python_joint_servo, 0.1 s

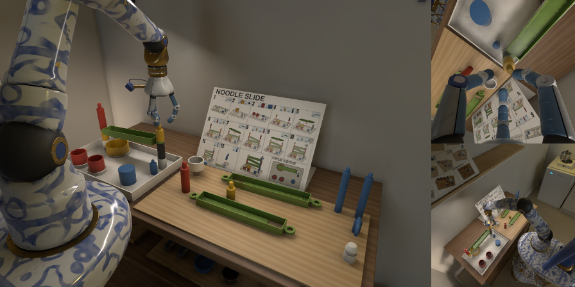R joints -26 29 -17 96 11 56 -4, 527 118 206, 0 2 -100, 99 16 1, 39, tips 0 -27 146, 24 14 147, -24 14 146. Torso joints 572. Base. Camera -151 -484 554, 78 45 -44, 50 -87 0
arm.servo_j([-0.458, 0.513, -0.297, 1.677, 0.200, 0.973, -0.073])
arm.gripper.move(0.039)
arm.move_thumb(0.000, -0.027, 0.146)
arm.move_index(0.024, 0.014, 0.147)
arm.move_middle(-0.024, 0.014, 0.146)
torso.move(0.572)
base.move(0.000, 0.000, 0.000)

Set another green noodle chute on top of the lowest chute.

arm.servo_j([-0.392, 0.455, -0.319, 1.762, 0.186, 0.954, -0.137])
arm.gripper.move(0.053)
arm.move_thumb(0.000, -0.036, 0.146)
arm.move_index(0.032, 0.018, 0.147)
arm.move_middle(-0.031, 0.019, 0.146)
